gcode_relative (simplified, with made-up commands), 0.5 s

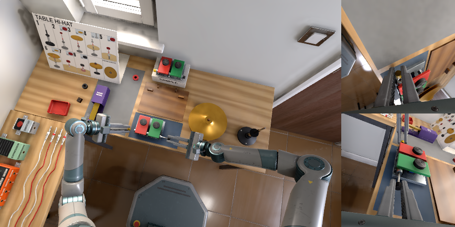R 469 106 30, 9 86 -50, 98 2 21, 13. L 467 337 27, 30 -63 -72, 93 1 37, 13. Base. Camera 313 74 1051, 27 6 -96, 25 -97 1

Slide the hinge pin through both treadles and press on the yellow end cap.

T1 G91 G1 X0.3 Y17.8 Z-0.5 A0.0 B0.0 C0.0 S0.1
T2 G91 G1 X0.0 Y0.0 Z0.0 A0.0 B0.0 C0.0 S0.0
